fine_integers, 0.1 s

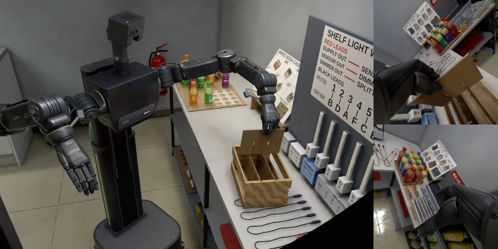R 502 -447 1249, 0 1 -100, 100 -1 0, 81, tips 13 -10 103, 18 89 104, 3 90 105, -11 90 102, -24 88 86. L 605 276 1105, 0 0 -100, -79 62 0, 0, tips 13 -33 105, 20 -45 105, 5 -45 106, -8 -36 47, -18 -35 43. Base. Camera 1146 -706 1806, -60 60 -52, 71 71 -1
50158,-44661,124933,-22250,-22083,-39,8060,1257,-1037,10329,1774,8899,10427,332,8962,10528,-1053,8991,10218,-2364,8785,8576,60540,27551,110549,13757,-28227,-15,0,1266,-3310,10477,1986,-4498,10521,533,-4547,10579,-822,-3607,4734,-1819,-3459,4315,0,0,0

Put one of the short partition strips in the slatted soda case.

50014,-44465,125077,-22269,-22102,0,8060,1252,-1034,10329,1776,8898,10428,329,8961,10529,-1056,8989,10218,-2366,8784,8576,60403,27732,110583,13764,-28236,30,0,1450,-4454,10072,1835,-3854,10259,513,-4010,10249,-835,-3538,4690,-1790,-3461,4319,1505,-1863,-521
